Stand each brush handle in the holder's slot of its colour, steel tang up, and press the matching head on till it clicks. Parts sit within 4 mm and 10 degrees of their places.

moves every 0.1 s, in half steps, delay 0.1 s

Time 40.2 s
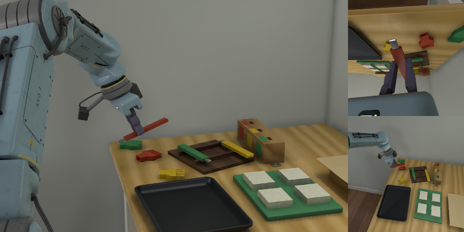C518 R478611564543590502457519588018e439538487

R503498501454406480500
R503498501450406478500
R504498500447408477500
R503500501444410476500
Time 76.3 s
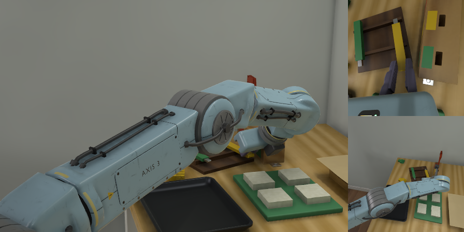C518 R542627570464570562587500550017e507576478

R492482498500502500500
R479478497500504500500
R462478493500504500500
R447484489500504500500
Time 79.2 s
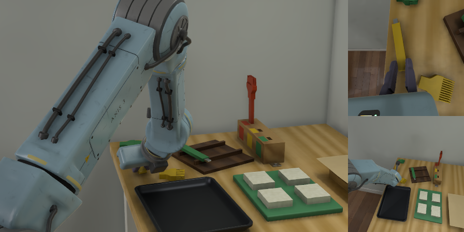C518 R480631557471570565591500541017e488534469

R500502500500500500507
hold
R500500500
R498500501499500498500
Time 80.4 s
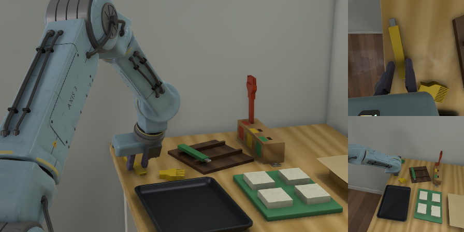C518 R478632563483591537591500542025e461536483

R492504517465500482500
R492504517466500484500
R490506518464500485500
R493506519464500485500
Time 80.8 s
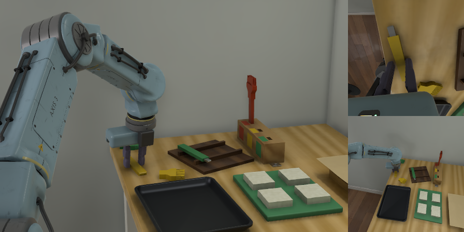C518 R477632567497600507590500543025e447551494

R493504514472500487500
R494502509480500491500
hold
R499500503497500499500
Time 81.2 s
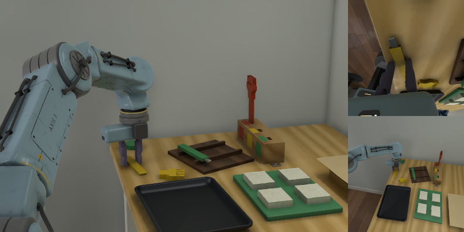C518 R475633569504600492590500543025e446561498

R500500500
R500502500500500500475
hold
R499500498
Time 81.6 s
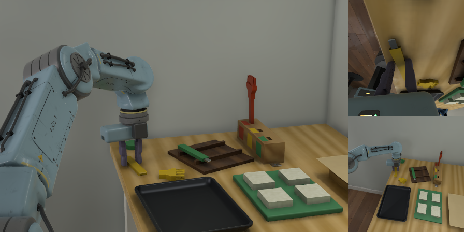C518 R475633569504600492591500543022e446562499

hold
hold
hold
R500484500501496497500
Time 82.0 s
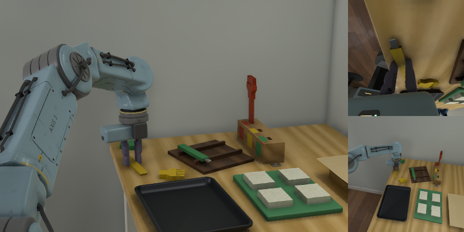C518 R475633569504600492591500543018e446562499

R500462500501492494500
R503434501501486490500
R506418501502478484500
R504420500501472480500
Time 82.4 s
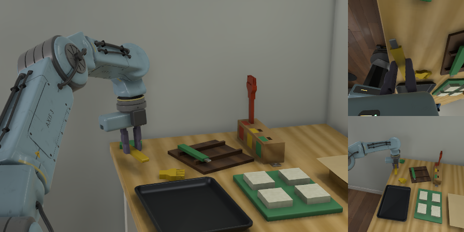C518 R476622570510599493586494550018e444558497

R504436500499466479500
R503466501494446483500
R503488501486424485500
R503498501479408485500
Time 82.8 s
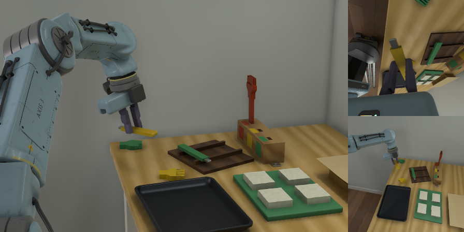C518 R476611569525597497562486577018e440550494

R504500502473400484500
R503498501469400485500
R503500501466402484500
R503500501463402483500
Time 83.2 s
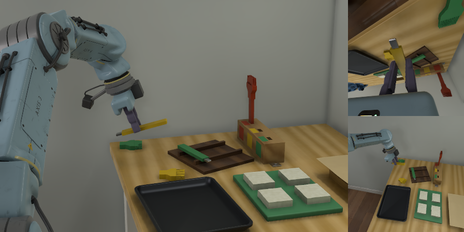C518 R477611570538593500492503600018e438547492

R503498501459402481500
R503498501456404481500
R503500501454404480500
R503498501451408479500
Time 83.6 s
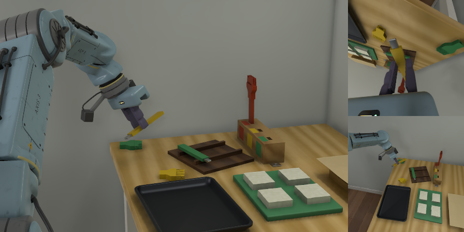C518 R478610570549587503431537562018e437545491

R503498501447408477500
R503498501444410476500
R503498501442412476500
R503498501439414475500
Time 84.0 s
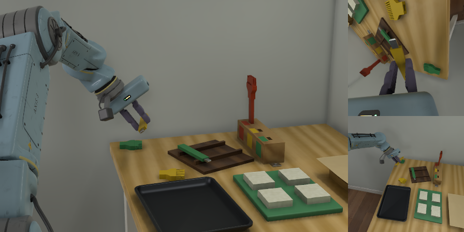C518 R478610570561579507422561487018e436543490

R503498501436418475500
R503498501433420474500
R503498501430424474500
R502498499433430474500
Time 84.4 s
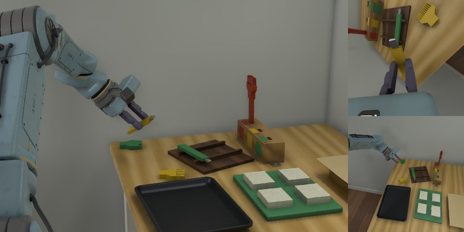C518 R479610570571570510464548420018e435543490

R503498501442442476500
R510494501463462479500
R520490501485482481500
R536484500495492482500
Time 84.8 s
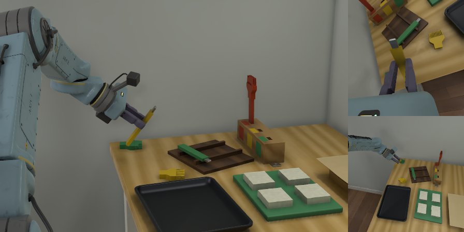C518 R480609571578561513502519402018e432543490

R553480501497494481500
R573476503497494481500
R588474503497494481500
R599472502497496481500
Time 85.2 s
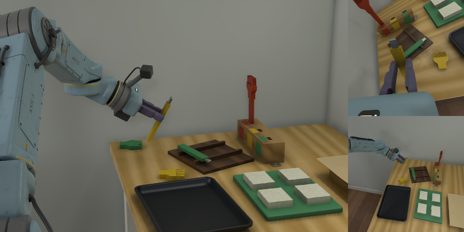C518 R493604571586549516510515402018e434544490

R600470504497496481500
R600470504497494481500
R599472502497494481500
R602472503496494479500
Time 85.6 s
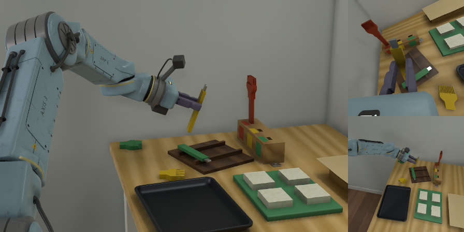C518 R515598572591537518515511402018e441546492

R602478503496496479500
R599488502497496481500
R597496502495496482500
R590504503494496480500
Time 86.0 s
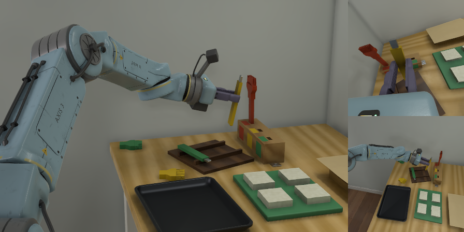C518 R537594573595523520520505402018e451552494

R576512503497496481500
R559516502496496483500
R542516502497498488500
R524516501499500491500
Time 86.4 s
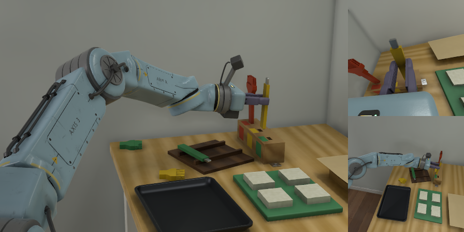C518 R553596574597511522522499403018e460563497

R510514501498500494500
R503510501
R500508500
hold
